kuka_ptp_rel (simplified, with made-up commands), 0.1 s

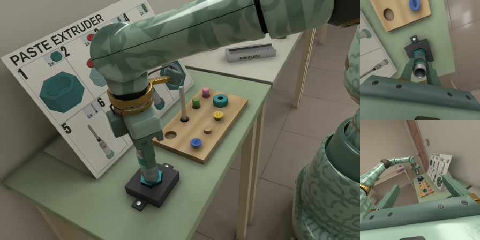R joints 37 28 0 142 -119 81 -19, 400 -96 328, 36 93 -7, 92 -37 -16, 110. L joints -55 125 37 60 -84 84 -166, 539 542 95, 1 -1 -100, -71 70 -1, 31. Torso joints 290. Base. Camera 316 859 478, 32 -71 -63, -94 -34 -9

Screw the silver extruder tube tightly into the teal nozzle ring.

L: PTP_REL {A1 -0.10, A2 0.07, A3 0.03, A4 -0.20, A5 0.10, A6 0.10, A7 -0.06}
L: GRIP(26.0)
